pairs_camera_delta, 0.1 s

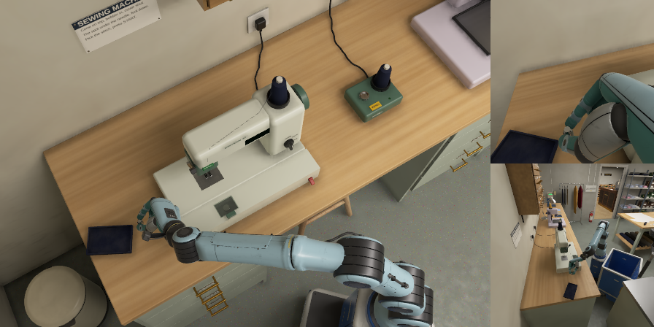R -311 170 1498, -64 33 70, -3 -91 40, 4, tips 18 38 148, 19 67 149, 8 53 75, -12 51 67, -26 50 61. Camera 2432, -3 -40 -92

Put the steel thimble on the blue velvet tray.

position x=-51 y=+22 z=+13 rotation rx=+0.3 ry=-2.1 rz=-3.5 grip=-4 thumb thumb_x=+1 thumb_y=+11 thumb_z=-3 index index_x=+1 index_y=-9 index_z=-3 middle middle_x=+0 middle_y=+0 middle_z=+0 ring ring_x=+0 ring_y=+0 ring_z=+0 little little_x=+0 little_y=+0 little_z=+0
